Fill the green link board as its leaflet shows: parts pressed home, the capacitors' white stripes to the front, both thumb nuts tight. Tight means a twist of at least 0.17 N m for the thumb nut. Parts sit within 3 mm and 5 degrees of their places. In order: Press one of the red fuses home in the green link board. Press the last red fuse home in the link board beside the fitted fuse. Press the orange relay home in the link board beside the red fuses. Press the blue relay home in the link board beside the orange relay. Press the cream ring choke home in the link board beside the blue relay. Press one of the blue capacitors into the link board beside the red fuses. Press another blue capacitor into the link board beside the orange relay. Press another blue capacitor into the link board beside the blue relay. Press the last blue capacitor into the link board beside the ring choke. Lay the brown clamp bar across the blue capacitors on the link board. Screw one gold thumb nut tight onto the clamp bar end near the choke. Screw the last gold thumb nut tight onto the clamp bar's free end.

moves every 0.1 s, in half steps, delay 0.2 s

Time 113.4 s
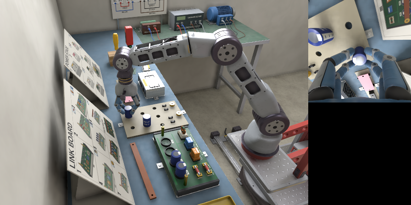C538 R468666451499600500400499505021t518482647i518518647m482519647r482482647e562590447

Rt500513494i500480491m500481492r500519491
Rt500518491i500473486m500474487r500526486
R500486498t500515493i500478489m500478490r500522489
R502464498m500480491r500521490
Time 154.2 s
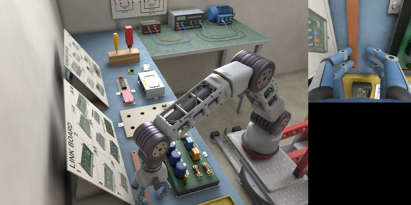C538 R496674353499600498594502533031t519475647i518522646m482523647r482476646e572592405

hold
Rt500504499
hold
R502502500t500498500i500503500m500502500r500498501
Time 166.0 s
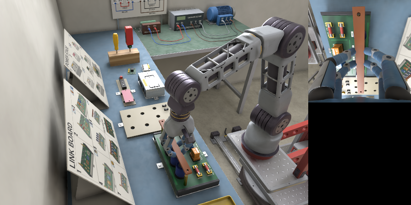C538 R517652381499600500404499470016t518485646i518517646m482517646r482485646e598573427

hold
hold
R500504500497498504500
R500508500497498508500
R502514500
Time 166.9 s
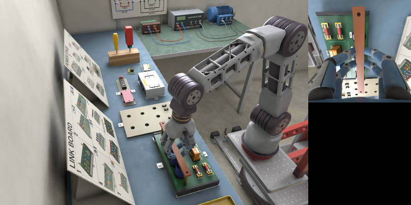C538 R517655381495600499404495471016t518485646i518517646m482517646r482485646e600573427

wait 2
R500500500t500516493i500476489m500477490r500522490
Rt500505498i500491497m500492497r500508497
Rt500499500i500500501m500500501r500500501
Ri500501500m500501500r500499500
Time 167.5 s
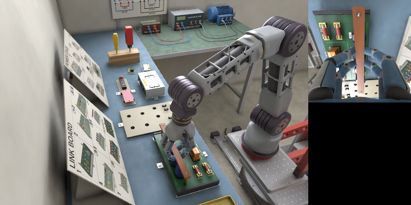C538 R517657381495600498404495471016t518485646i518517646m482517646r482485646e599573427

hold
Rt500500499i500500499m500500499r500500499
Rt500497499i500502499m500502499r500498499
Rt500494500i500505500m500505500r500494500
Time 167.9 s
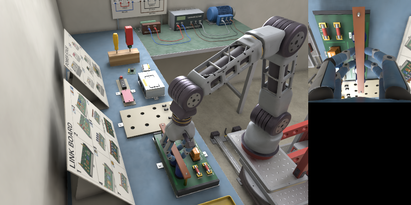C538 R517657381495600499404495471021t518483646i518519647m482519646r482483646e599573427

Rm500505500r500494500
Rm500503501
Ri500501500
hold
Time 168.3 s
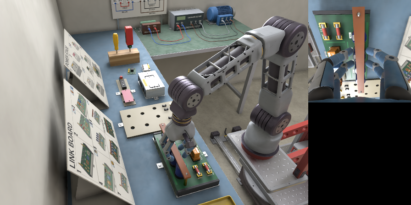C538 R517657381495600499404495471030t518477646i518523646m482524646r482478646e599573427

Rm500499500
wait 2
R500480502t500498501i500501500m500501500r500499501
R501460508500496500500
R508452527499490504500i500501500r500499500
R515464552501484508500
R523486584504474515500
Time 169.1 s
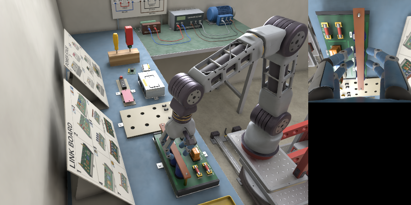C538 R517653381495600498405495470033t518476647i518524646m482524647r482475647e600572428

R530508609506466517500
R536518624508462519500
R536520628510460519500
R536520628512460520500
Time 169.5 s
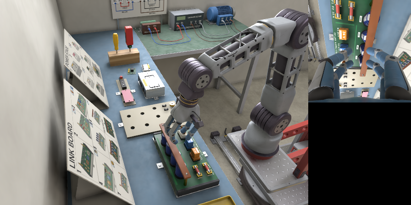C538 R521650397487599499412488454034t518475647i518525647m482525647r482475646e613569436

R536522628513460520500
R536520628515462520500
R536520624518462518500
R533520613516466516500
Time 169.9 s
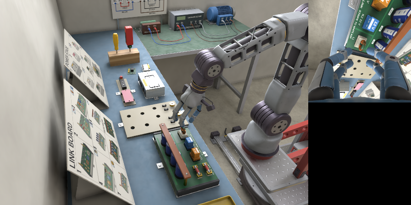C538 R528654423473596500430480431034t518475647i518525647m482525647r482475646e633568445

R527520598514472514500
R517526567511482510500
R509530536507490505500
R502522512
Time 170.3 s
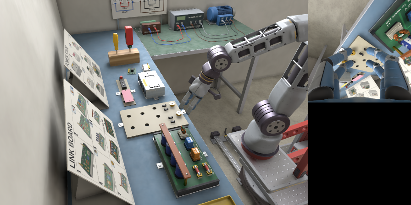C538 R535658446461592502451481415034t518475647i518525647m482525647r482475646e648569443

hold
hold
hold
R496504499499500494500
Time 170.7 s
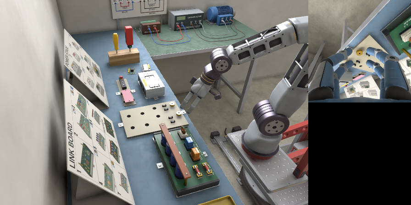C538 R536662450459591503456483412034t518475647i518525647m482525647r482475646e648570442

R492508501498500486500
R486512502497500473500
R484516502497500465500
R480522501494500457500
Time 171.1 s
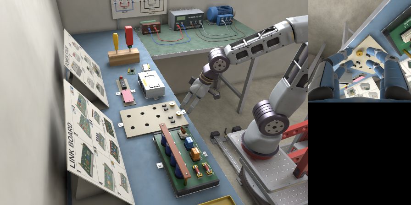C538 R535663451465594502454485412034t518475647i518525647m482525647r482475646e641568442

R478522501494500455500
R480522501495498461500
R484522500496498469500
R492530501496500481500
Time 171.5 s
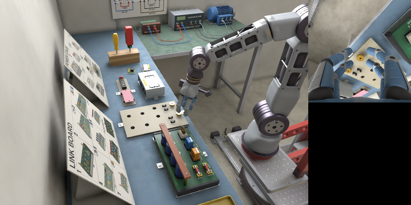C538 R532667451493600499452495413034t518475647i518525647m482525647r482475646e620568444

R496534499499500490500
R500522500
R498510500
hold
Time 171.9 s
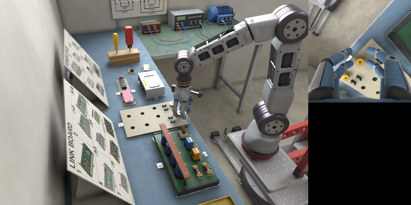C538 R530672451505600497452500412034t518475647i518525647m482525647r482475646e611569445

hold
hold
Rt500505500i500497500m500496500r500503500
Rt500506500i500495500m500495500r500504500
Rt500506500m500495500r500504500
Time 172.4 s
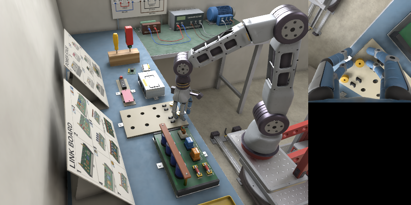C538 R530674451505600497452500412033t518475647i518525647m482525647r482475646e610569445

Rt500505500i500495500m500495500r500504500
Ri500495500m500495500r500504500
Rr500504500
Rt500503499i500497499m500496499r500503499
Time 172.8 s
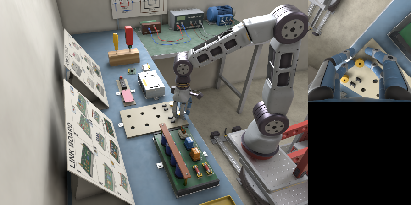C538 R530674451505600497452500412020t518483647i518519647m482519647r482480646e610569445

Rt500501500i500499500m500497499r500504500
R500490498500498500500r500505500
R499470496500494500500t500499500m500497499r500506500
R491460489500478502500m500496499r500506499
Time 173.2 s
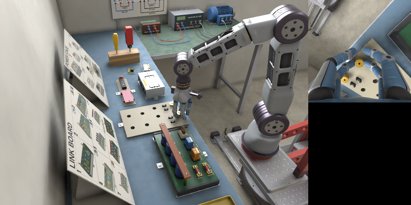C538 R530674451505600497452500412014t518485647i518516646m482518647r482481647e610569445

R481462477499456504500r500506498
R474470466500434502500m500495499r500507498
R469468458500420502500m500494498
R466468455500414502500m500493498r500507498
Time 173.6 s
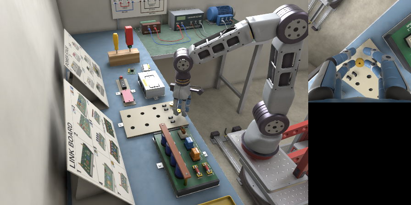C538 R529667448504600498466499406016t518485647i518516646m482518647r482482648e612569444

R466466453497410504500
R464470453500410502500m500492498r500508497
R466468453500410502500
R466468453502410500500m500491497
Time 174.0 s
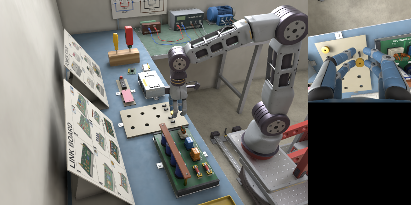C538 R521660439503600500532499405016t518484647i518516646m482518647r482483648e608569442

R466466455502410500500r500508497
R464470453502410500500m500490497
R466468453502410500500m500489497r500509497
R467470457502416498500m500489496
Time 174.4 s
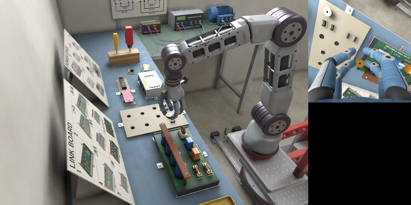C538 R514653429501600504582501442016t518484647i518516646m482518647r482483647e603570440

R473474462502426498500m500489496
R480490471502446498500m500488496r500510496
R486510482500466498500
R493518493500484500500m500488496r500511496
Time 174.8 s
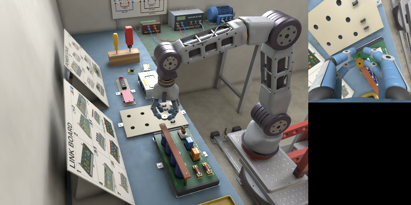C538 R508648422500600506599501489016t518484647i518516646m482518647r482483647e599572437

R498512498500494500500
Rm500487495
Rr500512496
R500500500
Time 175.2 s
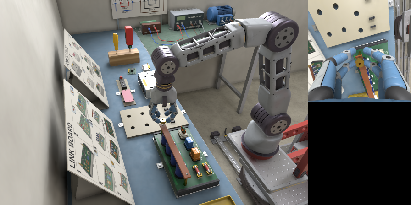C538 R506650419499600507600500505016t518484647i518516646m482518647r482483647e597572436

Rm500487495
R500502500m500486495r500513495
R500504500
R500508498500500502500r500514495
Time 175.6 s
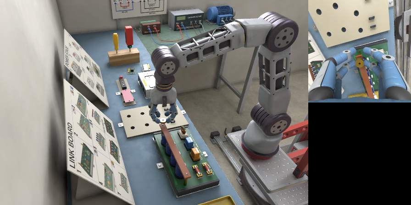C538 R506650419499600507600500505016t518484647i518516646m482517647r482482647e597572436

R500508498
R500508500m500485495
R500508502r500515495
R502506500500510500500m500485494
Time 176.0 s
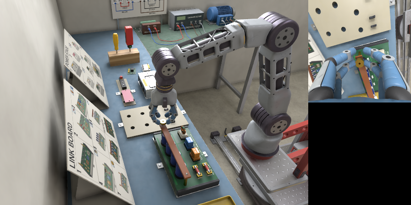C538 R506651419498600506600501505016t518484647i518516646m482517647r482483647e597572436

R506502501500534500500m500484494
R510502499500566500500r500516495
R512502498500594498500r500516494
R515502494500612498500m500484494
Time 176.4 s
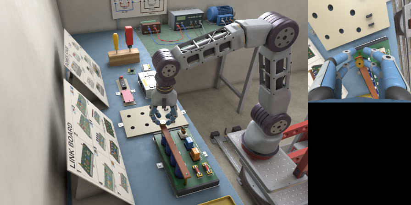C538 R507652419500600506598501483016t518484647i518516646m482517647r482482647e597572436

R513502492500618500500r500517494
R513502490500620500500m500483493
R510502487500620500500r500517494
R506502485500620498500
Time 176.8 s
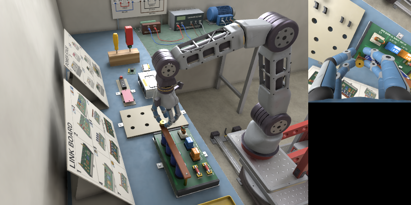C538 R510652417504600504556501417016t518484647i518516646m482517647r482483647e597572436

R502502482500620498500r500518494
R500502482500620498500m500482493
R496502483500620500500r500518493
R492502485500620500500
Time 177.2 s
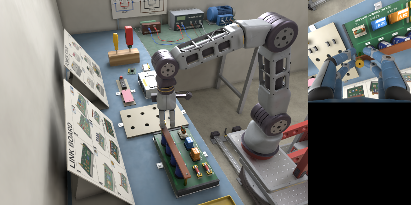C538 R511652414506600499487500401016t518484647i518516646m482517647r482483647e597572436

R490502487500622500500r500518493
R487502488500622500500m500481493r500519493
R485502492498620500500
R482502496498620500500m500480492
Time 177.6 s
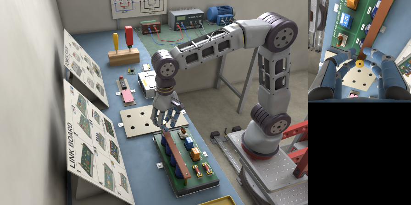C538 R509652411504600495417500444016t518484647i518516646m482517647r482483647e596572436

R482502498500620500500
R484502502500620500500
R483502506500620502500r500519492
R485502508500620502500m500479492
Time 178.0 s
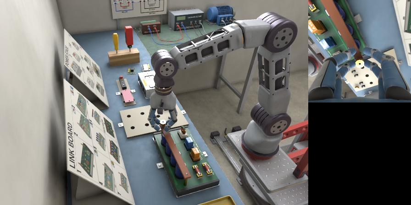C538 R505652411498600493406500534016t518484647i518516646m482517647r482483647e596573436

R487502510500620500500r500520492
R490502513500620500500m500479491
R494502515500620502500
R496500518502620502500m500478491
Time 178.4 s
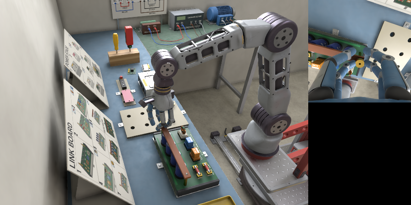C538 R503652413494600496452501588016t518484647i518516646m482517647r482483647e596573436

R500502518500620500500r500520492
R504502517500620500500m500478491
R508502515500620500500
R509502511502612500500m500477491r500521492
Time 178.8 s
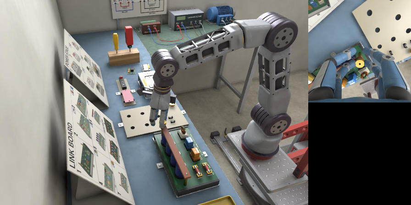C538 R503652416493600501533501594016t518484647i518516646m482517647r482483647e596572436

R509502509502592500500m500477490
R507502505502562500500r500521491
R504502503500530500500
R500502500500510500500
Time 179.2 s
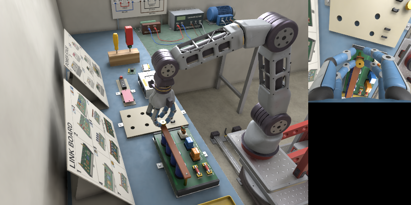C538 R505652419496600505589501546016t518484647i518516646m482517647r482483647e597572436

Rm500476490r500522491
hold
Rt500498500i500501500m500477490r500520491
Rt500495500i500505500m500481491r500516492
R500500500500496500500t500492500i500508500m500485492r500512493
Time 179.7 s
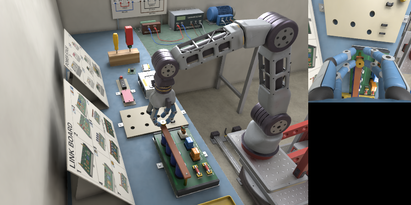C538 R505652419496600505591501542016t518484647i518516646m482517647r482483647e597572436

R500500500500494500500t500494500i500506500m500486492r500511493
R498498500500492500500m500487493r500510494
R496498499500474500500m500489494r500510495
R492496497500450500500m500490495r500509496
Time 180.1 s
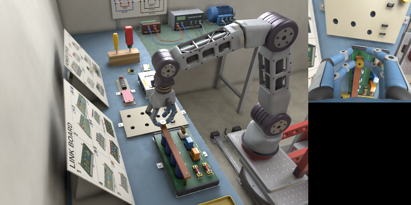C538 R505653419496600505589501545031t518477647i518523647m482517645r482482645e597572436

R491496493500420500500m500491495r500507497
R489496489500396500500m500492497r500507498
R490496485498384502500m500493497r500506498
R494498483498380500500m500495498r500505499
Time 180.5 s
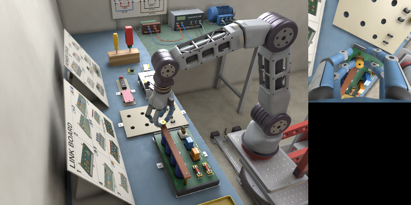C538 R503653417494600504556500583031t518476647i518523647m482517644r482482644e596572436

R498498484500380500500m500495499r500503499
R500500482500380500500m500496499r500503500
R504498482500380500500m500498500r500502500
R508500485498380500500m500498500r500501500
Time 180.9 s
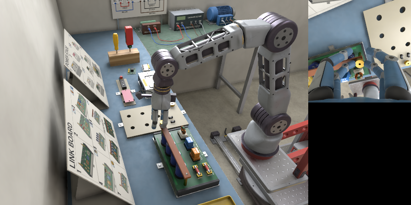C538 R502652414493600499487500599031t518476647i518523647m482518644r482482645e596572436

R512500487498380500500m500499500r500499500
R515500490500382500500m500500501
R517500492500382500500m500501501r500499501
R517500494500380500500m500501501r500498501
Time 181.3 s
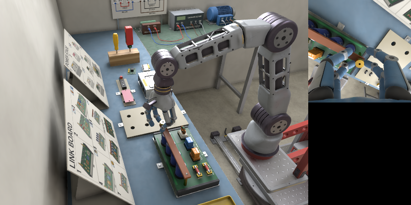C538 R504652411496600494418500557031t518476647i518523647m482519645r482480645e596572436

R516502500500380500500m500501500r500497501
R518500504500380500500m500503500
R515500508500382500500r500498500
R515500510500380498500
